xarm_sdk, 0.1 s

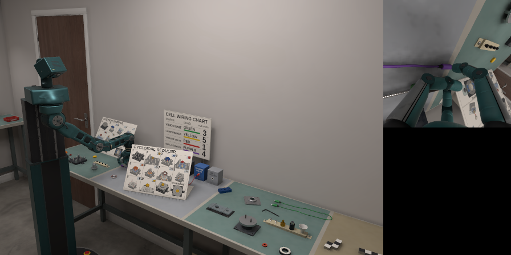R -71 516 893, -59 -3 -81, -81 -3 59, 24, tips 0 22 125, 17 10 153, -17 10 153. Base. Camera 1853 -535 1805, -71 64 -28, 66 75 3
arm.set_servo_cartesian([-70.5, 515.8, 892.6, 143.8, -0.4, -87.7])
arm.set_gripper_position(140)
arm.move_thumb(0.0, 22.1, 124.6)
arm.move_index(17.2, 9.9, 152.9)
arm.move_middle(-17.0, 9.8, 152.7)
base.move(0.0, 0.0, 0.0)

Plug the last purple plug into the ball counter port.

arm.set_servo_cartesian([-72.9, 518.0, 876.4, 144.1, 0.1, -86.6])
arm.move_thumb(0.0, 21.6, 124.5)
arm.move_index(17.2, 9.7, 152.9)
arm.move_middle(-16.7, 10.0, 152.7)
base.move(0.1, 0.0, 0.0)
